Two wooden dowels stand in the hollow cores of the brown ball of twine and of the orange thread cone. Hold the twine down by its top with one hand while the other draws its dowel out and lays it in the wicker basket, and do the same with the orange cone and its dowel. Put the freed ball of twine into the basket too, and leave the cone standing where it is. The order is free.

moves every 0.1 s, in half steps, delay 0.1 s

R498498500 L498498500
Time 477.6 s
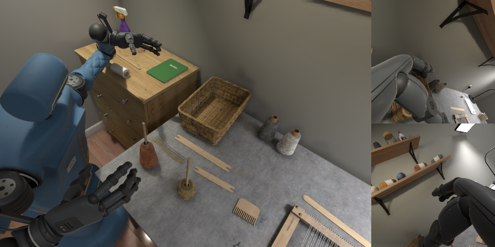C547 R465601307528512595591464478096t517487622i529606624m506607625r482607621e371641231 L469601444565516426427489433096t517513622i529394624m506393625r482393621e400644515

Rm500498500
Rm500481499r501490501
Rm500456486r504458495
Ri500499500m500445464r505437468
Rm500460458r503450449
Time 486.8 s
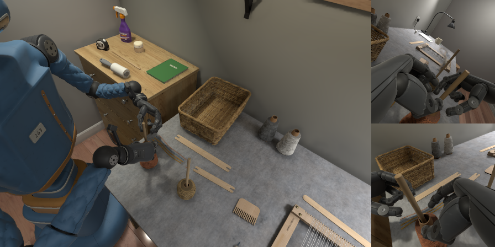C547 R471665372489572569599510505022t517520623i526573625m506544575r487540567e418645269 L472657384490532406401500511024t517473623i526431624m506434624r487460566e389674466

R497522510 L496500478t500501500i500502500m500499500r500500501
R495520506 L496500480
R498516502 L496498483
R498510500 L495498487
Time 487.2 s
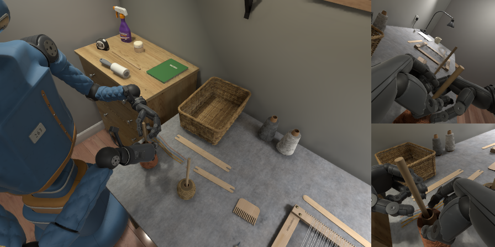C547 R471670374489572569599510505022t517520623i526573625m506544575r487540567e417648270 L471657380490532406401500511024t517473623i525433624m506433624r487460567e389675463

R498504498 L497498494
R498502498498500500500t499500500
R498502500
Lt500498500i500502500m500502500
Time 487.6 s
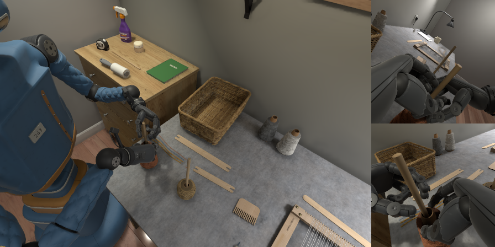C547 R471671374489572569599510505022t518520623i526573625m506544575r487540567e417648270 L471657379490532406401500511024t517474623i525433624m506433624r487460567e390675462

Lt500496500i500504500m500505500
Rt498500500 Lt500496500i500504500
Lt500496500i500504500m500505500
Lt500496500i500504500m500505500
Li500504500m500505500
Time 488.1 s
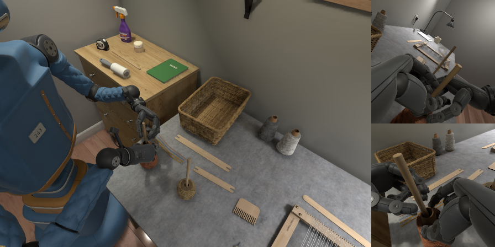C547 R471671374489572569599510505022t518520623i526573625m506544575r487540567e417648270 L471657379490532406401500511014t517469623i525438624m506439624r487460567e390676462

Lt500496500i500504500m500505500
Rt497500501 Lt500496500i500505500m500505500
Lt500501500i500505500m500500499
Rt497500500 Lt500499500i500501500m500501500
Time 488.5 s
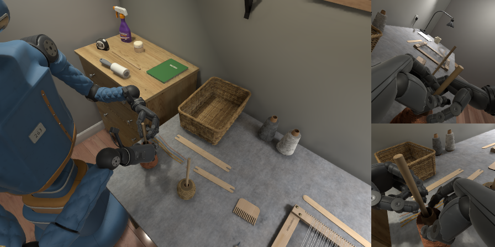C547 R471670374489572569599510505022t517520624i526573625m506544575r487540567e417648270 L471657379490532406401500511007t517466624i524443625m506444625r487460567e390675462

Lt501495498m500502499r500500498
Li500500499r500500497
Lt500494499i500502499m500503499r500500497
Lt500496500r500500497
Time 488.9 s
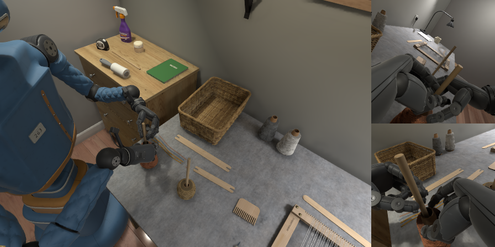C547 R471670374489572569599510505022t517520624i526573625m506544575r487540567e417648270 L471657379490532406401500511005t517465623i524442625m506445624r487460564e390675462

L498496500t500498500r500499498
L498488500r500499498
L498478500t500499500i500501500
L498462502
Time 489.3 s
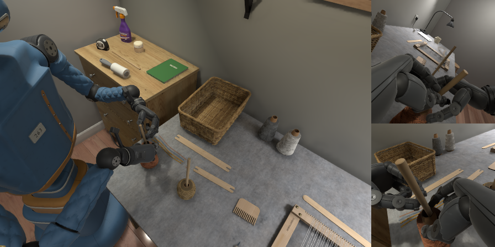C547 R471670374489572569599510505021t517521624i526573625m506544575r487540567e417648270 L471656379490532406401500511000t517462623i524444624m506447624r487459562e390675462

Rt497499500i500499500 L498446502t500498501i500503501m500502501r500501505
Rt497498500 L498434502t500497501i500503501
Ri500498499 L500426502i500504500
L498422504t500496499i500504499m500502499r500500501
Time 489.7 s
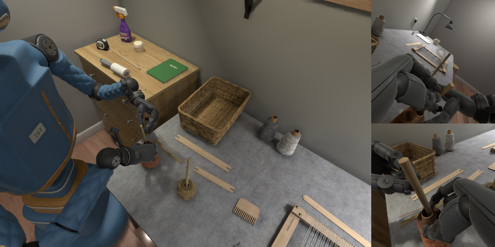C547 R472670374490572569599510505021t516521624i526573625m506544575r487540567e417648270 L471642379490532406401500511000t517460624i524447625m506448625r487460566e397672462

L498422504r500500498
Rt498497500 L498424502
L498450500t500496499
Li500503499r500499499
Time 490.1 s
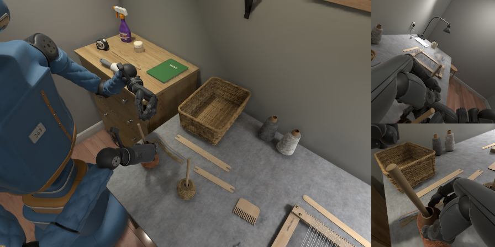C547 R471670374490572569599510505021t516520624i526573624m506544575r487540567e417648270 L471628380490532406401501511000t517459624i524448625m506449624r487460564e406667462

Ri500499501 Lr500499498
R498498500500500500500 L498498500
hold
Lr500500501
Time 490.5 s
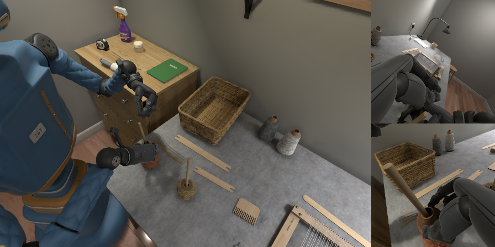C547 R472670374490572569599510505022t516519623i526572625m506544575r487540567e417648270 L471627380490532406401500511000t516459624i524448625m506449624r487459564e406667462

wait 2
Rt499498500
hold
Ri500500499
hold
Rt500499500
hold
Rt501502500r500500499
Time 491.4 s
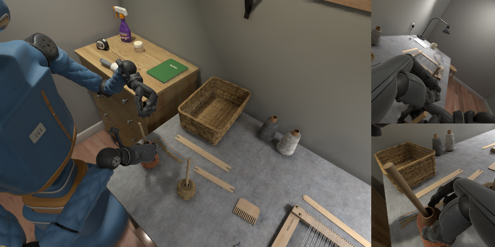C547 R472670374490572569599510505023t516519623i526573624m506544575r487540567e417648270 L471627380490532406401500511000t516459624i524448625m506449624r487459564e406668462

Rt501504500i500497500m500500497r500500497
hold
Rm500500497r500500497
Rm500500497r500500497
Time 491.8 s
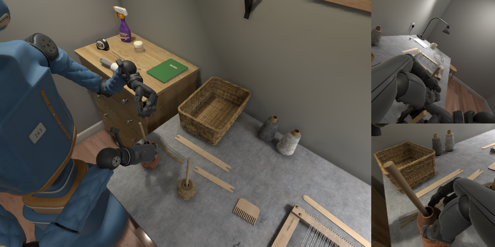C547 R472670374490572569599510505020t517521624i526573625m506544572r487540564e417648270 L471627380490532406401500511000t516459624i524448625m506449624r487459564e406668462

Rt500501500i500499500r500501498
hold
Rt499499500r500500501
Ri500499500m500500501
Rm500500502r500500502
Ri500500499
Rm500500502
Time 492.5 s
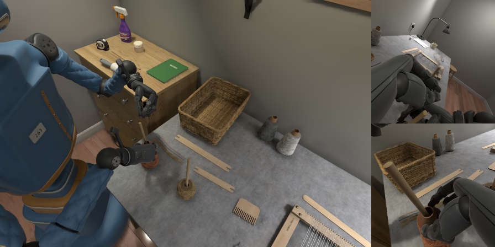C547 R472670374490572569599510505020t517521624i526573625m506544572r487541564e417648270 L471627380490532406401500511000t516459624i524448625m506449624r487459564e406668462

Rr500500501
hold
Rt500501499i500497500m500500499r500500499
Rm500500498r500500498
Rt500502500m500500497
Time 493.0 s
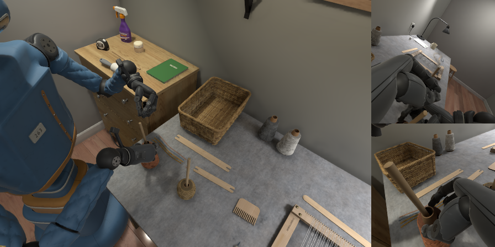C547 R472670374490572569599510505020t517522623i526573624m506544572r487541564e417648270 L471627380490532406401500511000t516459624i524448625m506449624r487459564e406668462

Ri500497500r500500498
hold
Rm500500499
Rt500499500i500498500
Ri500499500m500500501r500500501
hold
Rt499499500m500500502r500500502
Rt499498500i500500499
Ri500501500m500500502
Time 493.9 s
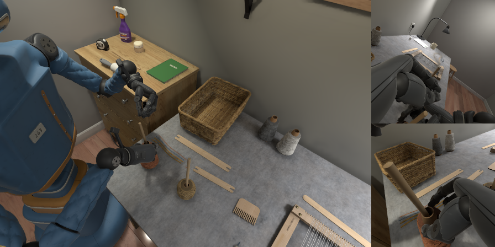C547 R472670374490572569599510505020t517522623i526573625m506544571r487541564e417648270 L471627380490532406401500511000t516459624i524448625m506449624r487459564e406668462

Rr500500501
Rt500501500i500498500
Rt500502500i500496500m500500499r500500499
Rm500500498r500500498
Rm500500497
Ri500498500
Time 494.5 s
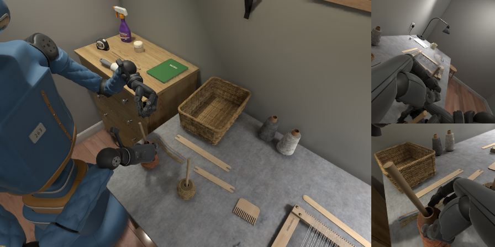C547 R472670374490572569599510505019t518522623i526572625m506544570r487541562e417648270 L471627380490532406401500511000t516459624i524448625m506449624r487459564e406668462

Rt499500500m500501500
Rt499499500i500499500m500500501r500500501
Rm500500502
Ri500500499r500500502
Rm500500502
Rt500499500
hold
Ri500499500
Rt500501500i500497500
Rm500500498r500500499
Rr500500498
Ri500498500m500500498
Rt499500500i500499500
hold
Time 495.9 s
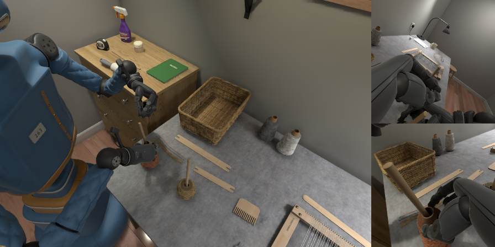C547 R472670374490572569599510505019t517522623i526572625m506544570r487541563e417648270 L471627380490532406401500511000t516459624i524448625m506449624r487459564e406668462

Rt499499500m500500501r500500501
hold
Ri500499500m500500502r500500502
Ri500501500
hold
Ri500499500m500500501
hold
Rr500499501
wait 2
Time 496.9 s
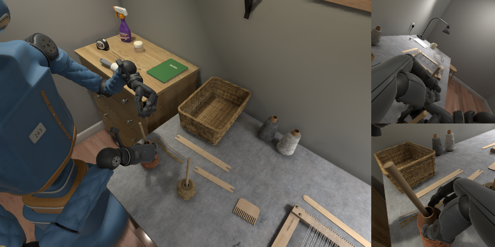C547 R472670374490572569599510505020t517522623i526573625m506544574r487540566e417648270 L471627380490532406401500511000t516459624i524448625m506449624r487459564e406668462

hold
hold
Rm500500501
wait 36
L497498506t501498499i500502499m500500499
L499500512t500505500i501495500m500493501r500501501
L500504524t500515500i501486500m500485501r500501502
L501508532t500519500i502483500m500481500r500501503
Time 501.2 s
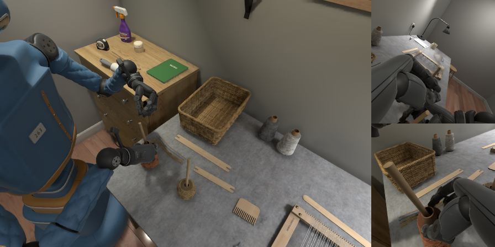C547 R472670374490572569599510505020t517522623i526573625m506544574r487540566e417648270 L471629384490532406401500511012t517468624i525439625m506439625r487460565e405667464

L502516536i501486500m500486500r500500502
L503524534i501492500
L501536526
L498548516
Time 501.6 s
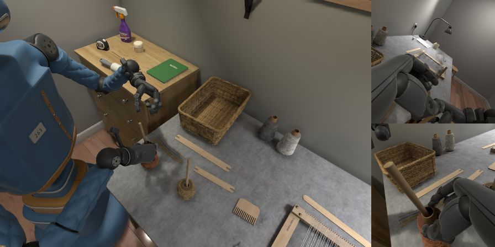C547 R472670374490572569599510505020t517522623i526573625m506544574r487540566e417648270 L472634390490532406401500511034t517478624i526428625m506428625r487460567e399668469

L497554508
L500558502
L498560500
L498558502
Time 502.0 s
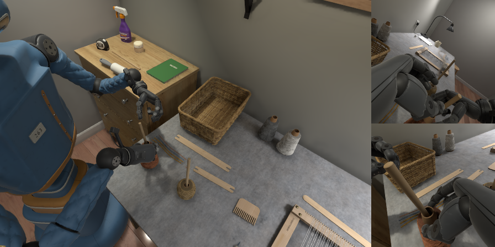C547 R472670374490572569599510505020t517522623i526573625m506544574r487540566e417648270 L472647391490532406401500511034t517479624i526428625m506428625r487460567e392672469

L498548502
L498534500
L498518500502500500500
hold
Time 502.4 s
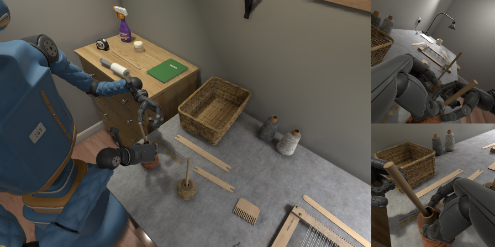C547 R472670374490572569599510505020t517522623i526573625m506544574r487540566e417648270 L472656391490532406401500511034t517479624i526428625m506428625r487460567e388673469

hold
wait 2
L498498498t500496500i500504500m500503500
L497498494498500496500i500503500m500501500
L493500485499500494500t500495499i500503499m500502499r500500498
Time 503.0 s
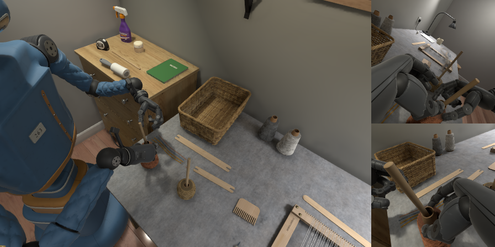C547 R472670374490572569599510505020t517522623i526573625m506544574r487540566e417648270 L472656391490532406401501511029t517476624i526431625m506430625r487460567e388674469

L492502479499500492500t500499500i500502500m500501500r500500501
L492502475497500490500t500497500i500503500m500502500r500500499
L491502473497500490500t500500501i500501500r500500501
L491504473499500492500t500498500i500502500
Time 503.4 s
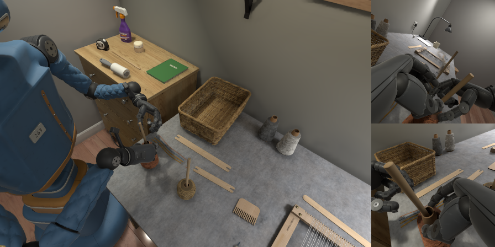C547 R472670374490572569599510505020t517522623i526573625m506544574r487540566e417648270 L471657386492531405401509511024t517473624i525433625m506432624r487460566e386676465

L492502475499500494500t500501500i500499500m500501500
L494500475498500496500t500500499
L494498477t500501500i500499500
L496498483
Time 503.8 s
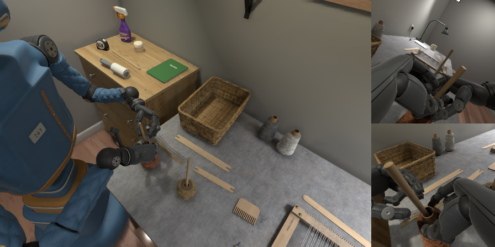C547 R472670374490572569599510505020t517522623i526573625m506544574r487540566e417648270 L470658380493531405401512511024t517474623i525433625m506433624r487460567e385677461

L497498488
hold
hold
L498498500t500497500i500503500m500502500
Lt500495500i499505500m500505500
